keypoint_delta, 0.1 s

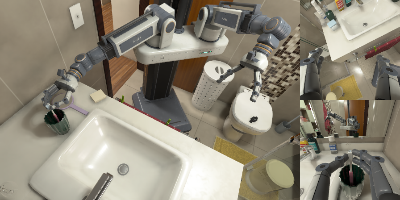R -342 597 397, -35 12 -93, -94 0 35, 6, tips 0 -11 145, 12 12 146, -12 13 146. L 381 486 444, -41 75 -53, -56 26 79, 126, tips 0 75 145, 12 -74 147, -12 -74 147. Camera 1662, 7 80 60, 100 -9 0

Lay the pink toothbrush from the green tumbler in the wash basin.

R500456500494499502506499498t500509496i500493498m500494498 L500500500
